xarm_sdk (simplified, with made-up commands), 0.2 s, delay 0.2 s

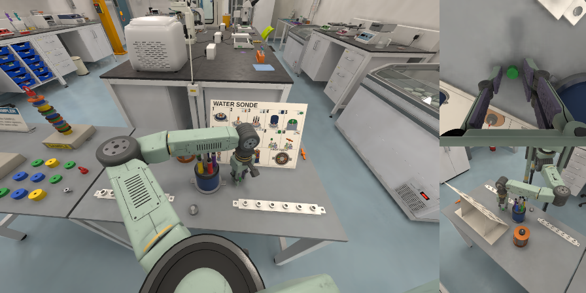R 565 -193 20, 0 0 -100, -29 96 0, 34. Base. Camera 235 -20 581, 68 -17 -71, -24 -97 0
arm.set_servo_cartesian([565.1, -193.1, 19.8, -179.8, 0.1, -163.4])
arm.set_gripper_position(240)
base.move(0.0, 0.0, 0.0)

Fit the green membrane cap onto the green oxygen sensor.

arm.set_servo_cartesian([565.0, -193.2, 19.5, -179.8, 0.2, -163.4])
arm.set_gripper_position(0)
base.move(-0.1, 0.1, 0.0)
